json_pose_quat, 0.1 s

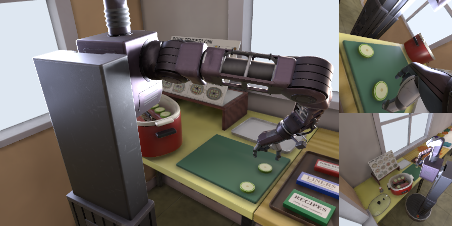R 297 -364 69, 20 5 -98, -21 98 0, 39, tips 13 4 104, 12 75 106, 5 37 62, -9 33 56, -18 33 50. Base. Camera -515 -519 628, 75 50 -43, 52 -85 -8
{"arm": {"position": [0.297, -0.364, 0.069], "rotation": [0.102, -0.105, 0.989, 0.013], "gripper": 0.039, "thumb": [0.013, 0.004, 0.104], "index": [0.012, 0.075, 0.106], "middle": [0.005, 0.037, 0.062], "ring": [-0.009, 0.033, 0.056], "little": [-0.018, 0.033, 0.050]}, "base": [0.000, 0.000, 0.000]}

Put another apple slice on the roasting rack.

{"arm": {"position": [0.299, -0.364, 0.045], "gripper": 0.040, "thumb": [0.013, 0.003, 0.104], "index": [0.012, 0.075, 0.105]}}
